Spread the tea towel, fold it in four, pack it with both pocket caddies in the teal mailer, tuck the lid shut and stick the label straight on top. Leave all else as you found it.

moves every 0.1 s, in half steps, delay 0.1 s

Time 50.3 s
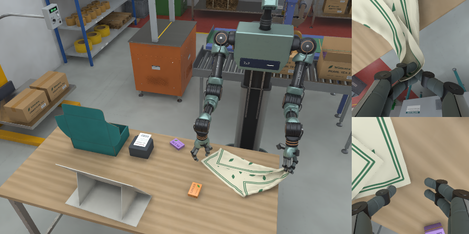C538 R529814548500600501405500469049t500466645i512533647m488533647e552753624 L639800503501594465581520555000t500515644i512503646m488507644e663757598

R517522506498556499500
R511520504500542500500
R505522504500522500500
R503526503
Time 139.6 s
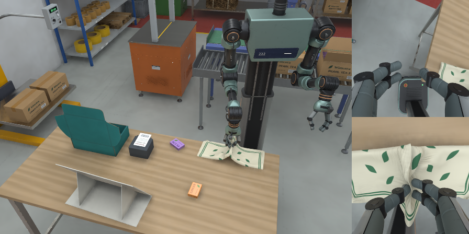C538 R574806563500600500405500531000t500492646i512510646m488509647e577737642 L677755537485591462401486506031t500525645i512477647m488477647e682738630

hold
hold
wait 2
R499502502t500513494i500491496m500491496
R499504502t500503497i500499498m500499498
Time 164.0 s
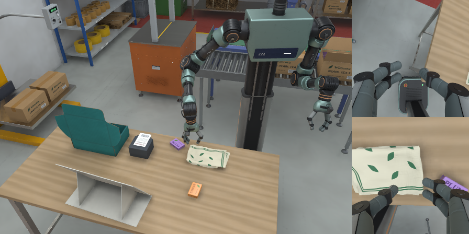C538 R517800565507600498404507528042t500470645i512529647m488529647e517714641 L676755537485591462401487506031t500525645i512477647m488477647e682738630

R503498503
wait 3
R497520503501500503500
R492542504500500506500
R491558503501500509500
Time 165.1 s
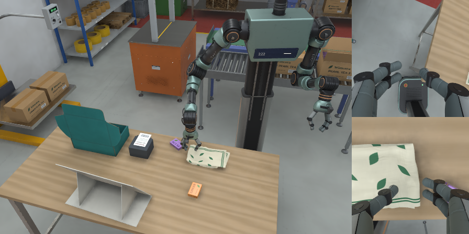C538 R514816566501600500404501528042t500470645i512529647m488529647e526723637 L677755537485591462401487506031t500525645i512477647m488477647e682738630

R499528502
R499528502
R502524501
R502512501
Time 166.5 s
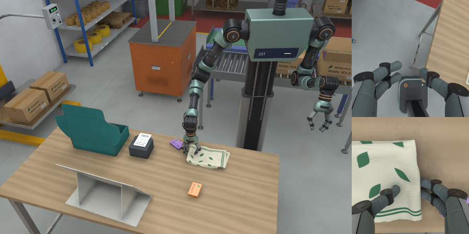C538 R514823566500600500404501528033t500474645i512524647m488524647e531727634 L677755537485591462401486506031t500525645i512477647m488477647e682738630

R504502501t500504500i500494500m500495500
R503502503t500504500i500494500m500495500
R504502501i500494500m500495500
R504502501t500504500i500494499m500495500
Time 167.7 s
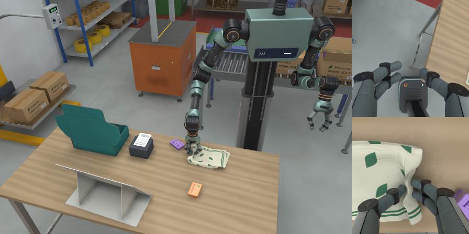C538 R517823565500600499404500528007t500484646i512507647m488509647e533728634 L677755537485591462401486506031t500525645i512477647m488477647e682738630

Rt500499500i500493499m500493499
Rm500491499
Rt500506498i500495497m500494497
Rt500511497i500492496m500492496
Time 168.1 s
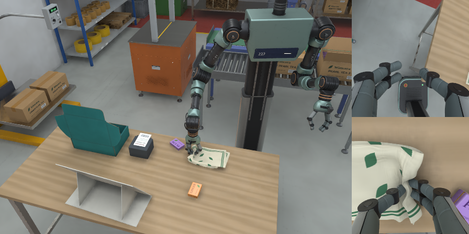C538 R517823565500600499404500528005t500483646i512504648m488506648e533728634 L677755537485591462401487506031t500525645i512477647m488477647e682738630

Rt500515495i500490495m500490494
hold
hold
R501492504
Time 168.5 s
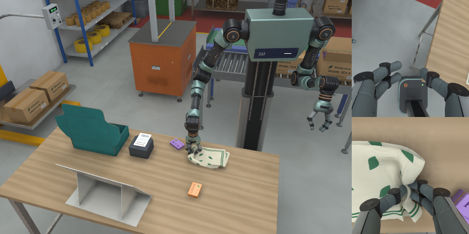C538 R517823565500600500404500528000t500487645i512502646m488504646e533728634 L677755537485591462401486506031t500525645i512477647m488477647e682738630

R501470503
R511450499
R527442496
R534446494
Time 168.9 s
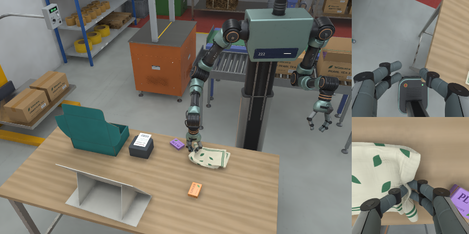C538 R518816565500600500404500528000t500487645i512502646m488504646e531726636 L676755537485591462401487506031t500525645i512477647m488477647e682738630

R532458492i500491496
R525472494
hold
R504496501
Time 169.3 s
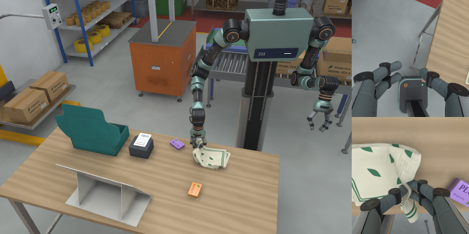C538 R524809563500600500404500528000t500487645i512502646m488504646e530725638 L677755537485591462401487506031t500525645i512477647m488477647e682738630

hold
hold
hold
hold
hold
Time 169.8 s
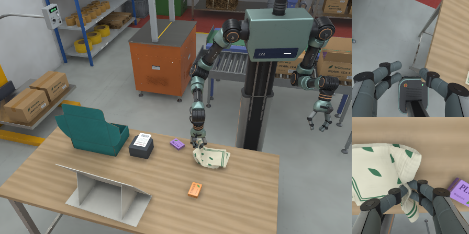C538 R524809563500600500404500528000t500487645i512502646m488504646e530725638 L677755537485591462401487506031t500525645i512477647m488477647e682738630

R516480489499494497500
R531458477499488496500
R542444468500484494500
R548436463499482491500
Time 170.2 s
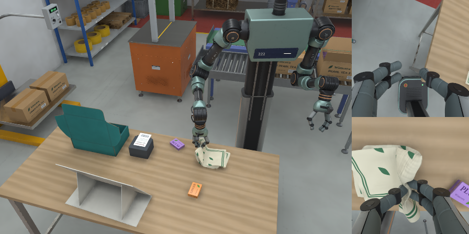C538 R528803560502600500403502523000t500487645i512502646m488504646e530726637 L676755537485591462401487506031t500525645i512477647m488477647e682738630

R551434460499480491500
R549434462498480493500
R549434462499482491500
R548434463499486489500
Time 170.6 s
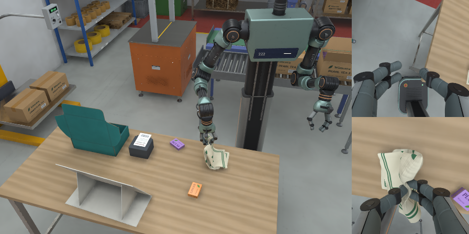C538 R539789551508600499401508508000t500487645i512502646m488504646e532728632 L677755537485591462401487506031t500525645i512477647m488477647e682738630

R548432463499492485500
R546432465499498483500
R546430465500500481500
R543428466498500480500
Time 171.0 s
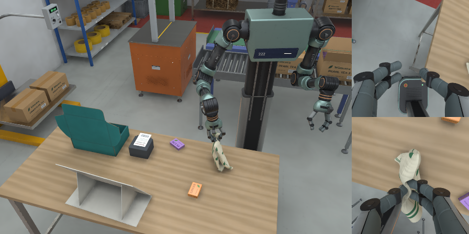C538 R549775543519598499402519503000t500487645i512502646m488504646e534729623 L677755537485591462401487506031t500525645i512477647m488477647e682738630

R537424470499500478500
R529424476501500479500
R520420486499500478500
R510424495499500478500
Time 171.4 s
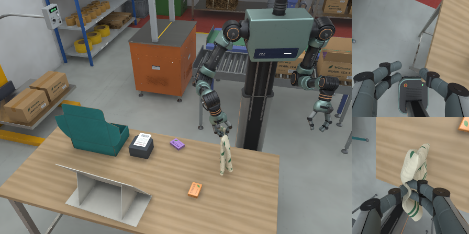C538 R557759536534594499406534503000t500487645i512502646m488504646e533727614 L677755537485591462401487506031t500525645i512477647m488477647e682738630

R502434501500500481500
R499450502501500485500
R502472501499500491500
R504490501
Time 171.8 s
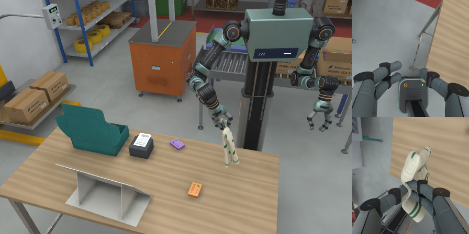C538 R557747536545589499411545503000t500487645i512502646m488504646e524720611 L676755537485591462401487506031t500525645i512477647m488477647e682738630

hold
R501498503
hold
hold
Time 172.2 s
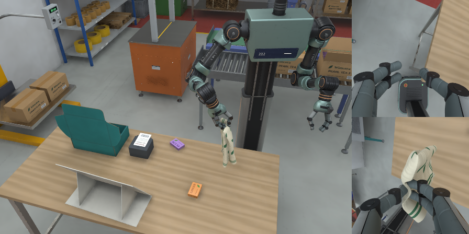C538 R558746536546589498411546503000t500487645i512502646m488504646e523720612 L677755537485591462401487506031t500525645i512477647m488477647e682738630

hold
hold
hold
hold
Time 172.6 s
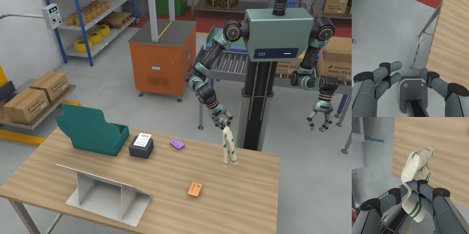C538 R557746536546589498411546503000t500487645i512502646m488504646e523720612 L677755537485591462401487506031t500525645i512477647m488477647e682738630

hold
hold
hold
hold
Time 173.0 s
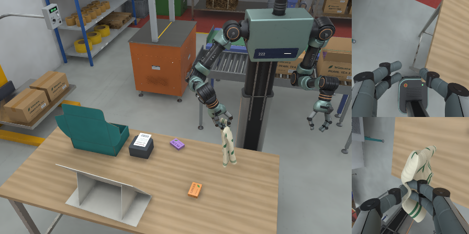C538 R558746536546589498411546503000t500487645i512502646m488504646e523720612 L677755537485591462401487506031t500525645i512477647m488477647e682738630

hold
hold
hold
hold
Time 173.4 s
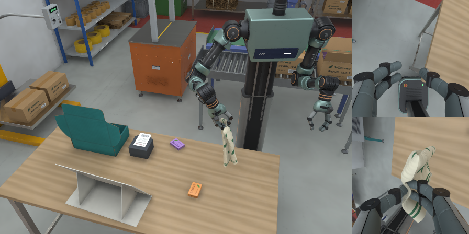C538 R558746536546589498411546503000t500487645i512502646m488504646e523720612 L677755537485591462401487506031t500525645i512477647m488477647e682738630

hold
B499497499
B499491498
B498483496
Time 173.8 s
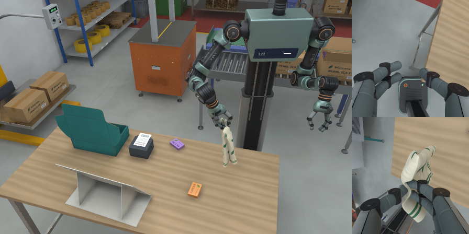C538 R557746536545589498411545503000t500487645i512502646m488504646e523720612 L676756537485591462401486506031t500525645i512477647m488477647e682738630

B497476495
B495470493
B494463492
B494457490
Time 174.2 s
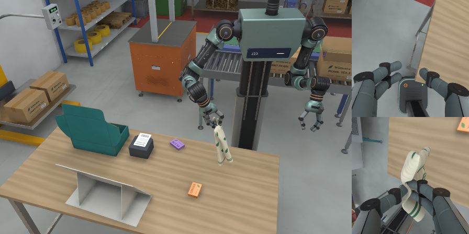C538 R542746540545589498411545505000t500487645i512502646m488504646e508720617 L661756538484591463401486508031t500525645i512477647m488477647e668738632

B493452489
B492448488
B491443487
B491440486
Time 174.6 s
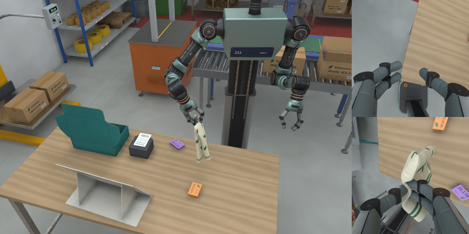C538 R519746546545589496411545508000t500487645i512502646m488504646e492720623 L638756541483591463402486511031t500525645i512477647m488477647e652738634

B490437485
B490432484
B489429484
B489429484
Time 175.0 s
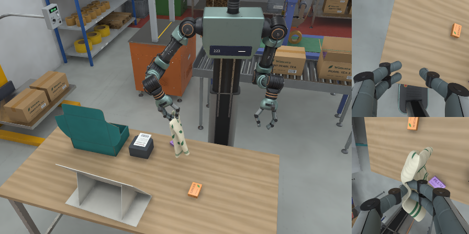C538 R487746557545589494412545512000t500487645i512502646m488504646e464720634 L606756546481591464402486516031t500525645i512477647m488477647e624738638

B489429483
B489428483
B489427483
B489428484
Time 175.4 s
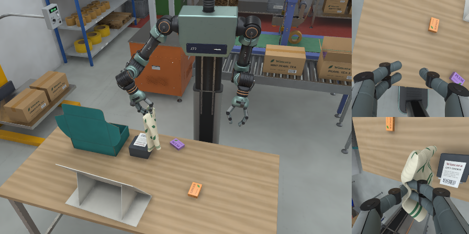C538 R452746571545589492412546516000t500487645i512502646m488504646e433720649 L570756554480591465403487520031t500525645i512477647m488477647e593738644

B490432485
B489433484
B490437485
B491440486
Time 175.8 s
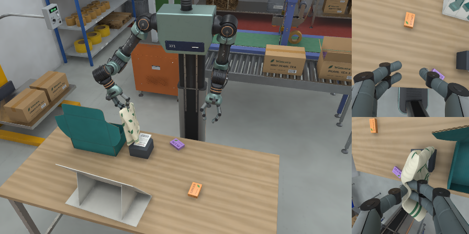C538 R418746585545589490413546520000t500487645i512502646m488504646e403720664 L535755563478591466404487525031t500525645i512477647m488477647e563738652

B492445488
B492450488
B493455489
B494461491
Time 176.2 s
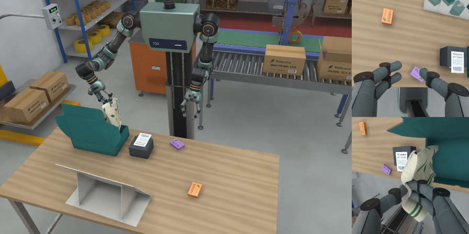C538 R391746599544589488414546524000t500487645i512502646m488504646e376720681 L507755572477591467405487529031t500525645i512477647m488477647e535738661

B495466493
B496473494
B497479495
B498486497
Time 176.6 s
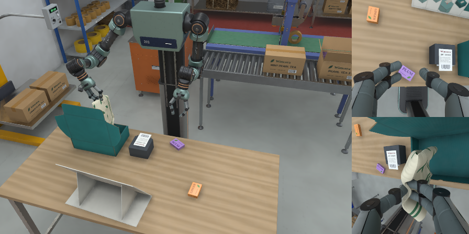C538 R379746606544589487415546525000t500487645i512502646m488504646e366720687 L494755577476591467406487531031t500525645i512477647m488477647e525738664

hold
hold
hold
hold
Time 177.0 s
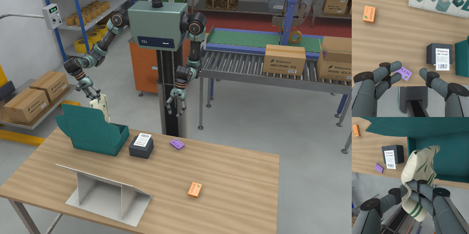C538 R376746607544589487415546526000t500487645i512502646m488504646e363720689 L492755577476591467406487531031t500525645i512477647m488477647e522738666

hold
hold
hold
hold
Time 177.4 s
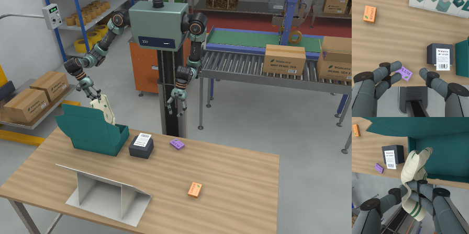C538 R376746607544589487415546526000t500487645i512502646m488504646e363720689 L492755577476591467406487531031t500525645i512477647m488477647e522738666

hold
hold
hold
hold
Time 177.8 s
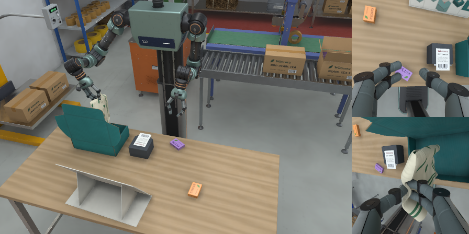C538 R377746607544589487415546526000t500487645i512502646m488504646e363720689 L492755577476591467406487531031t500525645i512477647m488477647e521738666

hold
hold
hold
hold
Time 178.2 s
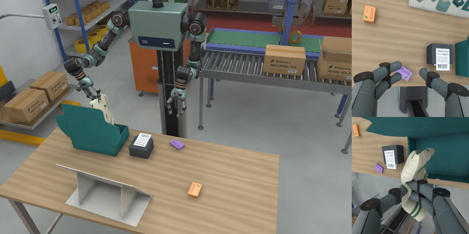C538 R377746607544589487415546526000t500487645i512502646m488504646e363720689 L492755577476591467406487531031t500525645i512477647m488477647e522738666

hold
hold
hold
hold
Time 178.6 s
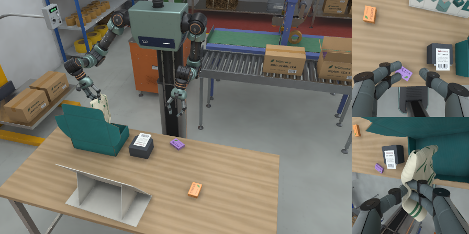C538 R377746607544589487415546526000t500487645i512502646m488504646e363720689 L492755577476591467406487531031t500525645i512477647m488477647e522738666

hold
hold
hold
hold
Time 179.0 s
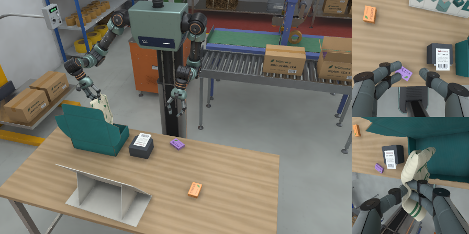C538 R377746607544589487415546526000t500487645i512502646m488504646e363720689 L492755577476591467406487531031t500525645i512477647m488477647e522738666

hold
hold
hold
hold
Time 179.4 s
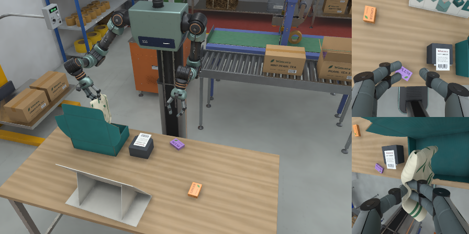C538 R377746607544589487415546526000t500487645i512502646m488504646e363720689 L492755577476591467406487531031t500525645i512477647m488477647e522738666

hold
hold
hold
R501502479
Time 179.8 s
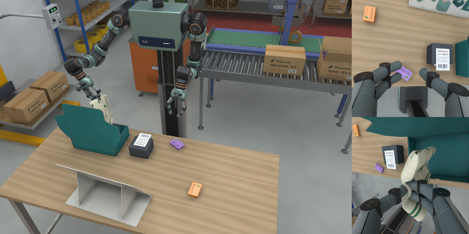C538 R377746607544589487415546526000t500487645i512502646m488504646e363720689 L492755577476591467406487531031t500525645i512477647m488477647e522738666

R502510456
R510524451501502503500
R520540460503502509500
R530550474504500514500
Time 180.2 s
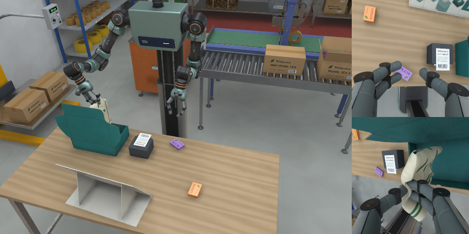C538 R377751598543590487415544527000t500487645i512502646m488504646e369723680 L492755577476591467406487531031t500525645i512477647m488477647e521738666

R539552486503500516500
R550548489504500514500
R557540488502500511500
R561532482501500509500
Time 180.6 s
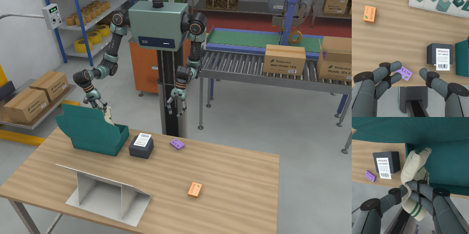C538 R386762595534594490410535528000t500487645i512502646m488504646e385730674 L492755577476591467406487531031t500525645i512477647m488477647e521738666

R561530482501500509500
R542534489501500509500
R513540498501500509500
R478540509502500507500
